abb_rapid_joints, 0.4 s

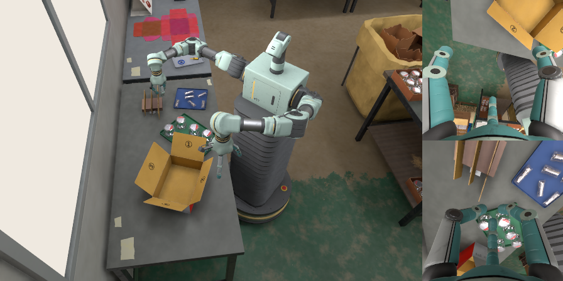R joints 125 103 -117 100 -138 122 8, 279 -618 1020, -1 0 -100, -62 78 1, 24, tips 0 -20 146, 17 10 146, -17 10 146. L joints 119 14 -103 65 -103 119 -80, 561 77 1239, 0 0 -100, 0 -100 0, 142, tips 0 82 147, 71 -41 147, -71 -41 147. Torso joints 439. Base. Camera 1182 535 2345, -48 -40 -78, -63 77 -1
T_ROB_R: MoveAbsJ [124.8,103.1,-116.7,100.2,-138.3,122.3,7.9], vmax, fine, tool0;
T_ROB_R: g_MoveTo 23.7;
T_ROB_R: Set_thumb [0.0,-20.5,146.3];
T_ROB_R: Set_index [16.9,9.7,146.2];
T_ROB_R: Set_middle [-16.9,9.7,146.2];
T_ROB_L: MoveAbsJ [118.8,13.5,-103.1,65.5,-102.6,118.8,-79.9], vmax, fine, tool0;
T_ROB_L: g_MoveTo 142.1;
T_ROB_L: Set_thumb [0.0,82.0,146.6];
T_ROB_L: Set_index [71.1,-41.0,146.5];
T_ROB_L: Set_middle [-71.1,-41.0,146.5];
Set_torso [438.6];
Set_base [0.0,0.0,0.0];

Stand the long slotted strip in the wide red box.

T_ROB_R: MoveAbsJ [125.6,106.3,-124.2,87.9,-134.6,109.2,-6.3], vmax, fine, tool0;
T_ROB_R: g_MoveTo 25.9;
T_ROB_R: Set_thumb [0.0,-21.0,146.5];
T_ROB_R: Set_index [18.4,10.8,146.8];
T_ROB_R: Set_middle [-18.4,10.8,146.8];
Set_base [0.1,0.0,0.0];
